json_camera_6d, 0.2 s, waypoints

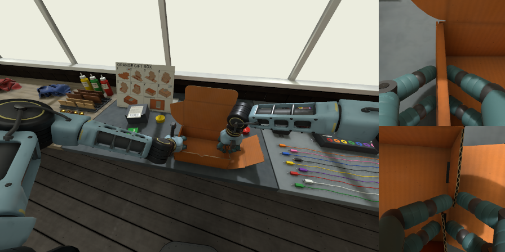R 171 101 583, 3 61 79, 99 7 -9, 4, tips 19 3 122, 19 23 129, -19 11 129, -19 -9 128. L -51 71 621, 20 -3 98, 97 13 -19, 6, tips 19 9 132, 19 -12 130, -19 -12 127, -19 9 126. Base. Head 6 43. Camera 534, 0 -73 -68
{"right": {"position": [0.171, 0.101, 0.583], "rotation": [0.112, -0.792, 0.600, 0.993, 0.068, -0.095], "gripper": 0.004, "thumb": [0.019, 0.003, 0.122], "index": [0.019, 0.023, 0.129], "middle": [-0.019, 0.011, 0.129], "ring": [-0.019, -0.009, 0.128]}, "left": {"position": [-0.051, 0.071, 0.621], "rotation": [0.125, -0.990, -0.060, 0.972, 0.134, -0.191], "gripper": 0.006, "thumb": [0.019, 0.009, 0.132], "index": [0.019, -0.012, 0.130], "middle": [-0.019, -0.012, 0.127], "ring": [-0.019, 0.009, 0.126]}, "base": [0.000, 0.000, 0.000], "head": [0.100, 0.749]}

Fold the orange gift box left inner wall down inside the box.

{"right": {"position": [0.186, 0.074, 0.548], "rotation": [0.112, -0.798, 0.592, 0.993, 0.074, -0.088], "gripper": 0.044, "thumb": [0.019, -0.025, 0.130], "index": [0.019, 0.038, 0.131], "middle": [-0.019, 0.028, 0.131], "ring": [-0.019, -0.026, 0.130]}, "left": {"position": [-0.052, 0.070, 0.620], "rotation": [0.113, -0.992, -0.058, 0.973, 0.123, -0.195], "gripper": 0.000, "thumb": [0.018, 0.005, 0.130], "index": [0.019, -0.007, 0.128], "middle": [-0.019, 0.003, 0.120], "ring": [-0.019, 0.001, 0.122]}, "base": [0.000, 0.000, 0.000], "head": [0.099, 0.749]}
